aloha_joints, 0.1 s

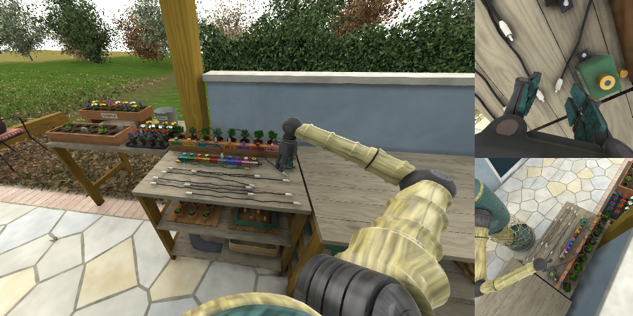R joints 137 97 49 109 86 97 12, 534 -676 76, 0 0 -100, 2 -100 0, 56. Torso joints 569. Base. Head -36 35. Camera 121 -65 616, 66 -47 -58, -59 -81 -1
[2.391, 1.695, 0.858, 1.900, 1.506, 1.700, 0.211, 0.50, 0.569, 0.000, 0.000, 0.000, -0.626, 0.610]

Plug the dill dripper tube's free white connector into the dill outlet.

[2.385, 1.691, 0.848, 1.891, 1.505, 1.683, 0.197, 0.50, 0.569, 0.000, 0.000, 0.000, -0.625, 0.610]
